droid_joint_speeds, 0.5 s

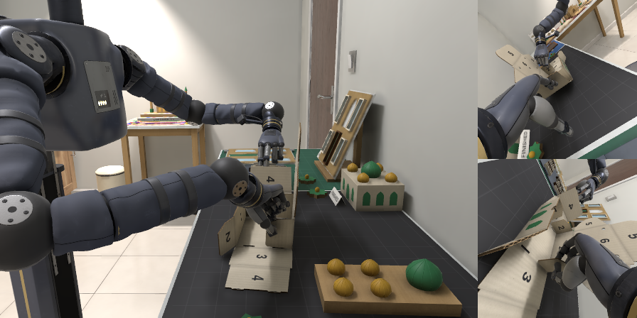R joints 34 44 -51 105 71 -41 -58, 528 -99 45, 48 14 -86, 3 98 18, 0, tips 16 37 106, 19 50 108, 6 46 62, -10 44 55, -22 42 51. L joints 39 50 -41 89 110 -75 -73, 490 208 86, -1 -27 -96, 4 96 -27, 96, tips 15 10 124, 23 -105 125, 6 -104 125, -10 -41 66, -21 -40 59. Torso joints 678. Base. Camera 532 -797 378, -12 96 -24, 99 11 -2

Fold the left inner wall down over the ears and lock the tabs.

[0.00, 0.00, 0.00, 0.00, 0.00, 0.00, 0.00, 0.99, 0.000, 0.000, 0.000, 0.000, 0.000, 0.000, 0.000, 0.000, 0.000, 0.000, 0.000, 0.000, 0.000, 0.000, 0.000, -0.03, -0.15, -0.01, 0.07, 0.05, 0.16, 0.08, 0.13, 0.000, -0.027, 0.005, 0.001, 0.011, 0.002, 0.000, 0.013, 0.001, 0.000, 0.000, 0.000, 0.000, 0.000, 0.000, 0.000, 0.000, 0.000, 0.000]
